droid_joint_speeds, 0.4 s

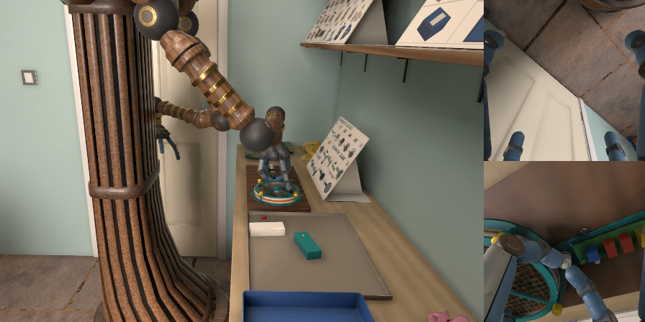R joints 13 42 -92 94 40 -96 61, 480 117 31, 2 -8 -100, 94 34 0, 11, tips 0 -15 164, 138 0 164, 0 16 164, -139 0 164. L joints 15 27 131 118 -20 -100 -63, -117 519 0, 0 0 -100, 0 -100 0, 195, tips 0 110 179, 110 0 179, 0 -110 179, -110 0 179. Torso joints 508. Base. Camera 337 -1375 611, 0 95 -31, 100 1 2

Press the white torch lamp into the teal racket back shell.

[0.00, -0.01, -0.01, -0.04, -0.01, 0.03, -0.02, 1.00, 0.000, 0.000, 0.000, 0.000, 0.000, 0.000, 0.000, 0.000, 0.000, 0.000, 0.000, 0.000, 0.00, 0.00, 0.00, 0.00, 0.00, 0.00, 0.00, 0.00, 0.000, 0.000, 0.000, 0.000, 0.000, 0.000, 0.000, 0.000, 0.000, 0.000, 0.000, 0.000, 0.000, 0.000, 0.000, 0.000]
